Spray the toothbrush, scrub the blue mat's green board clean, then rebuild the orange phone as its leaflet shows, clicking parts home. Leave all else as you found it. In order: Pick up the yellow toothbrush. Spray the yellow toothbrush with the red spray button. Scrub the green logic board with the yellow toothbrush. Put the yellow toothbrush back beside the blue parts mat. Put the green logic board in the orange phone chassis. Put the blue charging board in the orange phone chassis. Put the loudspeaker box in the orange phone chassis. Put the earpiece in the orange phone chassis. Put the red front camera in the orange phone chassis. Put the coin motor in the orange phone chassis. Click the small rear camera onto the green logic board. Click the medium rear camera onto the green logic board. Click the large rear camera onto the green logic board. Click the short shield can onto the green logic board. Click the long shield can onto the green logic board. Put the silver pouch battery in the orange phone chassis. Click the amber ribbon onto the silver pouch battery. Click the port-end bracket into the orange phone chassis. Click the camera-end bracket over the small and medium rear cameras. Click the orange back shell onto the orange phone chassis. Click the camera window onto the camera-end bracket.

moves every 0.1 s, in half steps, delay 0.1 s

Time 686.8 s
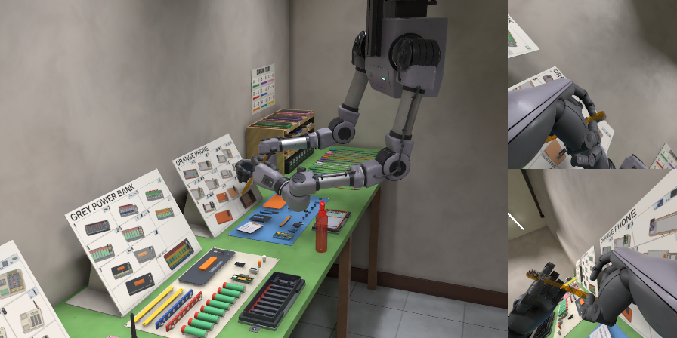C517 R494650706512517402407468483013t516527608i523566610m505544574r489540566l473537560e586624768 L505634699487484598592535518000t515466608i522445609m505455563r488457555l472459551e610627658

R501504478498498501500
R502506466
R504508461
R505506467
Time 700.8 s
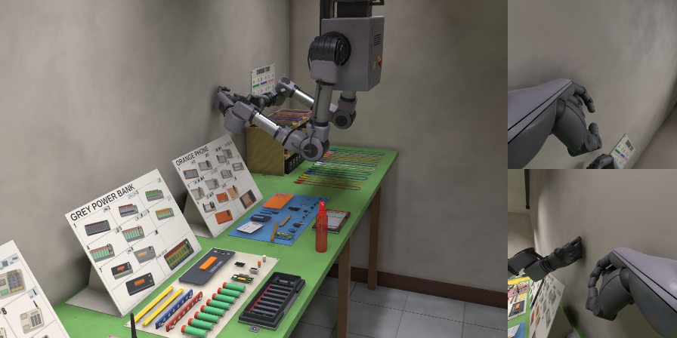C517 R495614819479551417414450491000t515539608i521550609m505544568r488541561l473539555e599624835 L476588797537484591589535470009t515471608i522436609m505457574r489460566l473462559e553627717

hold
hold
Li500499501
hold
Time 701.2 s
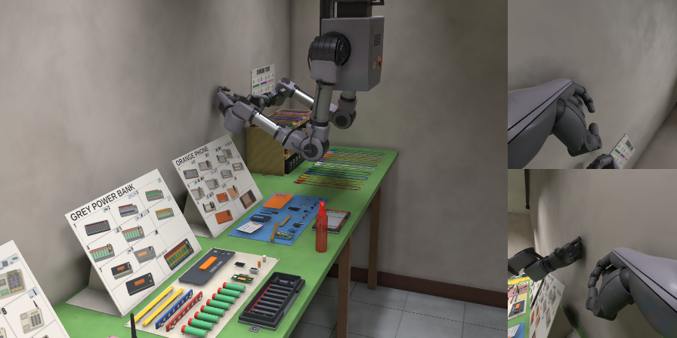C517 R495614819479551417414450491000t515539608i521550609m505544568r488541561l473539555e599624835 L476588797537484591589535470009t515471608i522436609m505457574r489460566l473462559e553627717

hold
Li500499500
hold
L501502497t500501500
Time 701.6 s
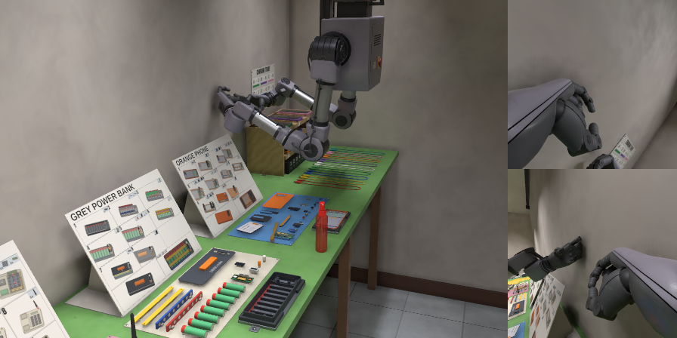C517 R495614819479551417414450491000t515539608i521550609m505544568r488541561l473539555e599624835 L476588797537484591589535470009t515471608i522436610m505457574r489460566l473462559e553627717

L501506488496502506500i500498500
L505512476490506513500
L509520461485508520500i500500499
L512528449483510525500
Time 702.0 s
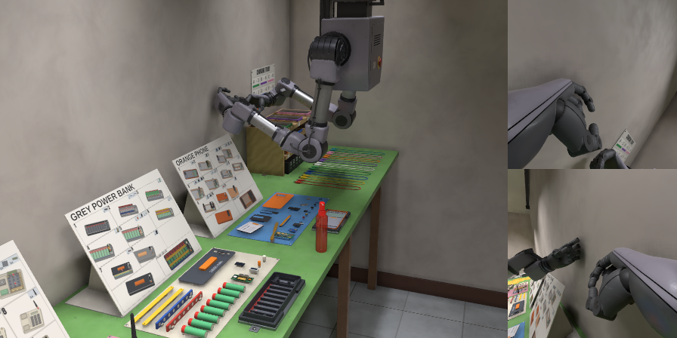C517 R495614819479551417414450491000t515539608i521550609m505544568r488541561l473539555e599624835 L477591793540491591586539466011t515471608i523434610m505457574r489460566l473462559e552627712

L512532444480512529500i500501500
L512530444480512529500
L513530446480512529500
L514532443480512529500
